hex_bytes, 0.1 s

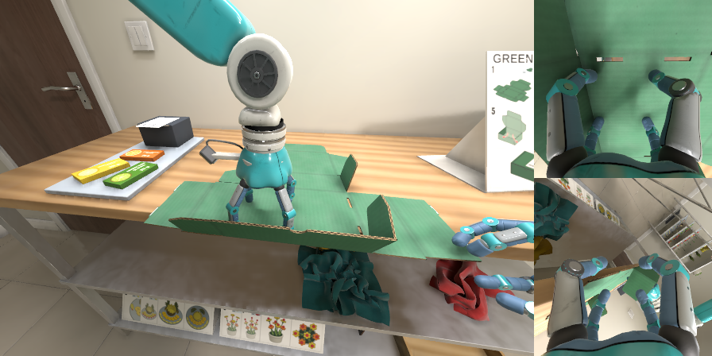R 272 211 131, -81 56 19, -56 -82 5, 60, tips 0 -37 123, 37 0 123, 0 37 123, -37 0 123. L -4 219 239, 0 100 1, -60 0 80, 91, tips 0 52 123, 52 0 123, 0 -52 123, -52 0 123. Base. Head 12 32. Camera 234, 0 53 85, 100 0 0

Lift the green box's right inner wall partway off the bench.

78C80D82880080080085E80080080080080080080080080080080080080080080080080080048B800800800800800800800800800800800800800800800800800
